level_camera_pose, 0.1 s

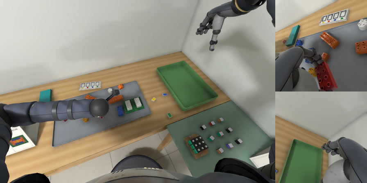R 266 232 428, 0 100 0, -7 0 100, 96, tips 15 -12 123, 21 106 124, 4 106 125, -13 107 122, -28 104 102. L -218 576 281, 0 100 0, 78 0 -62, 58, tips 15 -10 124, 23 -83 125, 6 -83 125, -10 -42 56, -22 -42 51. Camera 665, 0 81 59, 100 0 0
R567558357500600500493500600096t500500500i500500500m500500500r500500500l500500500 L446644320500600500578500438058t500500500i500500500m500500500r500500500l500500500

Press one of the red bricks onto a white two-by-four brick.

L460645327500600500564500423043t502472495i499515499m499513498r499498499l501501500
